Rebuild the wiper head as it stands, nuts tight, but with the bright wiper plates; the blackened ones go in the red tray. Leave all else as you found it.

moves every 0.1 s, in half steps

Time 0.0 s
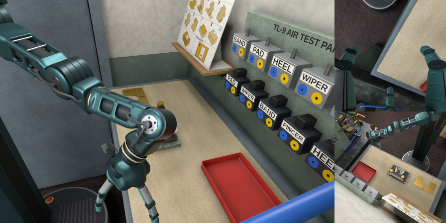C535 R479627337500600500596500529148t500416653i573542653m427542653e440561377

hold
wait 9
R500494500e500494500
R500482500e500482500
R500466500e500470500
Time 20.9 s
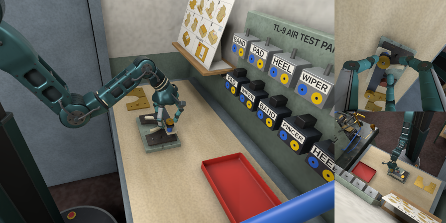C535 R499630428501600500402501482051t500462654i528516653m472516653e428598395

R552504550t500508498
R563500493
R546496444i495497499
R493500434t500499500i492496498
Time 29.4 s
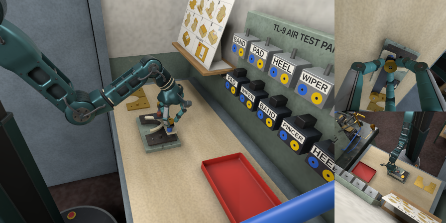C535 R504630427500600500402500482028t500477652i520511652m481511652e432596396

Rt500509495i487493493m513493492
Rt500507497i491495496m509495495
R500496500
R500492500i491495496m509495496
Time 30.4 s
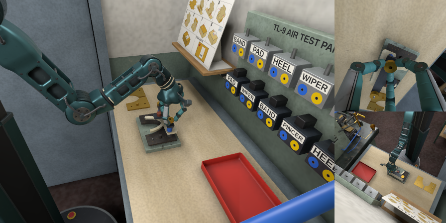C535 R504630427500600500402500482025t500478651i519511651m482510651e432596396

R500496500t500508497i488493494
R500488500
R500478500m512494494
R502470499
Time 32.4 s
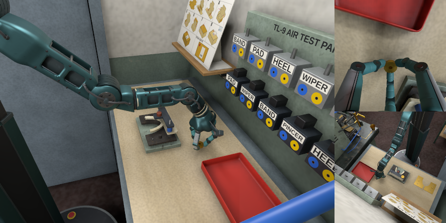C535 R534652414500600500400500497025t500479651i519511651m483510651e454582396

R500526500
R500516500
hold
hold
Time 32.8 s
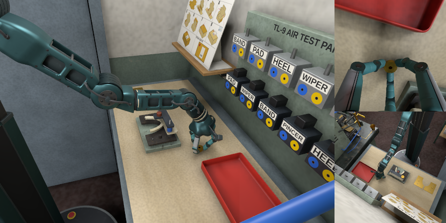C535 R535656414500600500400500497025t500479651i518511651m483510651e455581396

hold
Rt500504498i493496497m507497497
R500498500t500501500i499500500m501500500
Rt500499500i501500500m499500500
R500494500t500498500i501501500m499501500
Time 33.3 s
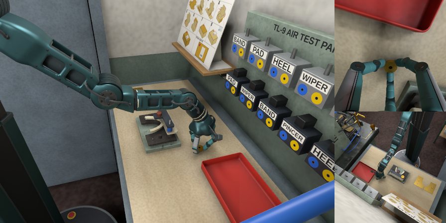C535 R534656414500600500400500497028t500477651i520511651m481511652e455581396

R498478501t500498500i501501500m498501500
R498458501t500498500i502501500m498501500
R495434507500504500500t500494500i506503500m493504500
R489416515501508502500t500493501i506504501m493504501
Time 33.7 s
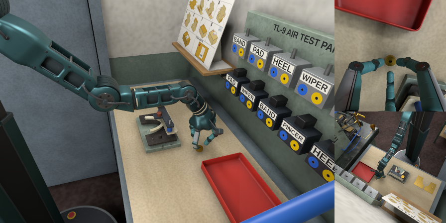C535 R534647415501600500400501498034t500474651i522513651m479512652e453583396

R474416531501516502500
R459426547498526501500t500497501i503502501m497502501
R448446562498532501500m498501500
R443466568498536501500
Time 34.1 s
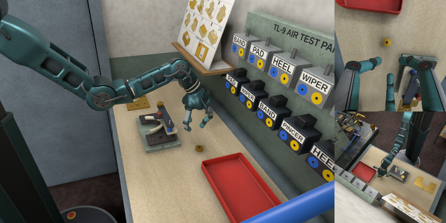C535 R526631424501600500401501515046t500468652i527516652m473516653e448585401

R441480570498538501500
R441482570500538500500
R440484568501538502500
R440484568501536502500
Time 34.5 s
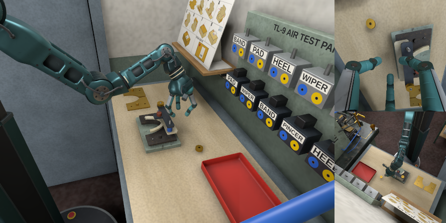C535 R512627439501600500410500543047t500468652i528516653m472516652e443585410

R441484570498536501500
R443484568498536501500
R447484564500534500500
R452486555501530502500
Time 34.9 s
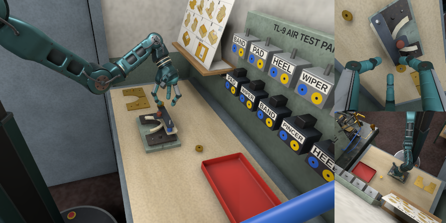C535 R500623454501600500425501566047t500468652i528516653m472516652e440582421

R465490542500522503500
R476494527500516503500
R488496513
R497498503500502500500
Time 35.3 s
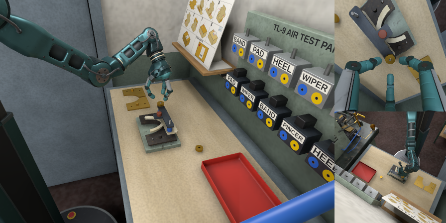C535 R494621460500600500434500575047t500468652i528516653m472516652e439579426

hold
R500500500
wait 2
R500514500
R500526500
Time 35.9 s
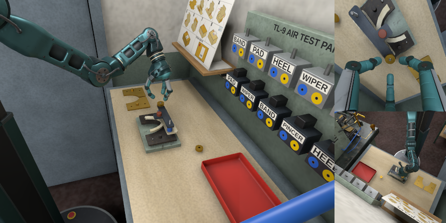C535 R494622461500600500434500575047t500468652i528516653m472516652e439579426

R500534500
R500538500
R499532498
R500522500
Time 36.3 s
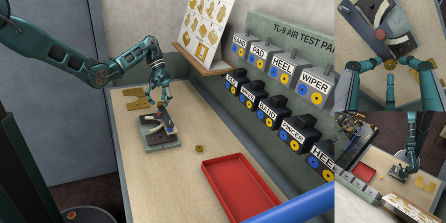C535 R494630460500600500434500575047t500468652i528516653m472516652e438580425

R500510500
R500502500
hold
hold
Rt500505500i496497500m504498500
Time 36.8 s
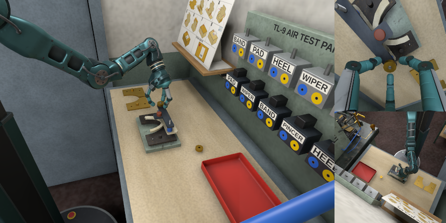C535 R494631460500600500434500575047t500468652i528516653m472516652e438580425

hold
Rt500505500i495497500m504498500
Rt500505500i495497500m504498500
Rt500505500i495497500m504498500
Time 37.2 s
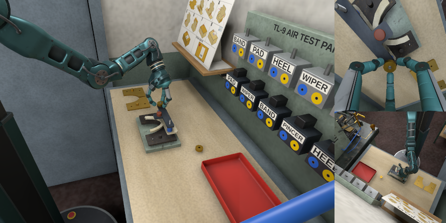C535 R494631460500600500434500575034t500476652i522512653m477513652e438580425

Rt500505500i495497500m504498500
Rt500505500i495497500m504498500
Rt500499500i498499500m504498500
Rt500499499i500500499m504498500
Rt500517492i479488488m519489490
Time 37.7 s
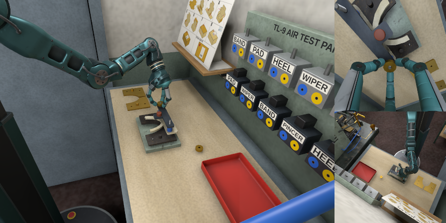C535 R494631461500600500434500575027t500477652i519511653m481511653e438580425

Rt500532482i463479472m535480473
Rt500532482i463479471m535480472
R502500499500496500500
R502498499500488500500
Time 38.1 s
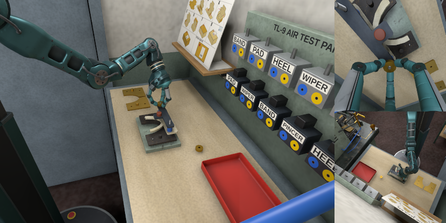C535 R494632461500600500432500573023t500479652i517510652m483510652e438580425

R502498499500462500500t500533480i463479470m535480471
R502500499501424502500
R502498499503400500500
R502498499502392499500
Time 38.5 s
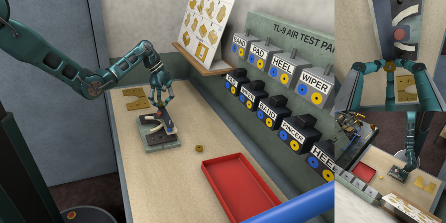C535 R493631460500600500403500523023t500479652i516510652m483510651e434587418

R500500500500390500500t500536476i460477464m538478466
R501500502500390500500t500539473i457475458m541476460
R501498502502416499500t500541470i456474455m543475457
R501498502502460499500t500540471
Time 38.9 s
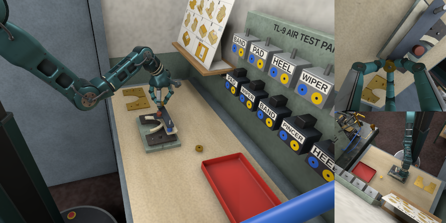C535 R494632460501600500410500456022t500479652i516509652m483510651e431592410

hold
hold
Rt500532480i463479469m535479471
R500498503t500512495i485492493m514492493
R500498506t500499500i500500501m500500501
